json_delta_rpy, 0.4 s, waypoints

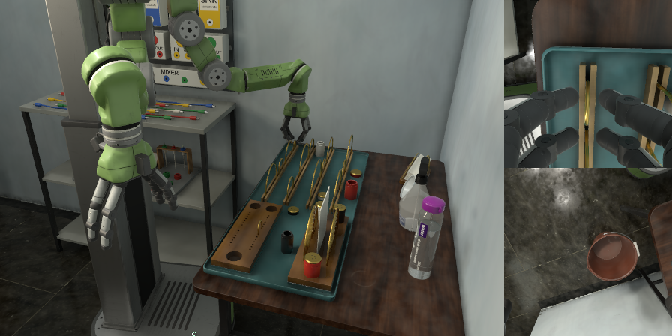R 202 -534 276, 0 0 -100, 48 88 0, 126, tips 18 -74 147, 18 74 147, -18 74 147, -18 -74 147. L 429 384 60, -1 -1 -100, 99 -17 -1, 14, tips 18 15 147, 18 -15 147, -18 -15 147, -18 15 147. Base. Camera 511 -1138 698, -14 88 -45, 99 16 -1

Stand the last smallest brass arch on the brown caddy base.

{"right": {"position": {"x": -0.3, "y": -0.5, "z": -0.2}, "rotation": {"roll": 0.1, "pitch": 0.0, "yaw": 0.0}, "index": {"index_x": 0.0, "index_y": -0.1, "index_z": 0.0}, "middle": {"middle_x": 0.0, "middle_y": -0.1, "middle_z": 0.0}}, "left": {"position": {"x": -0.5, "y": 0.4, "z": -18.5}, "rotation": {"roll": 0.4, "pitch": -0.3, "yaw": 0.0}, "grip": 0.12, "thumb": {"thumb_x": 0.0, "thumb_y": 0.3, "thumb_z": -0.1}, "index": {"index_x": 0.0, "index_y": -0.5, "index_z": -0.1}, "middle": {"middle_x": 0.0, "middle_y": 0.4, "middle_z": 0.0}, "ring": {"ring_x": 0.0, "ring_y": -0.5, "ring_z": -0.2}}, "base": {"forward": 0.0, "left": 0.1, "turn_left": 0.0}}
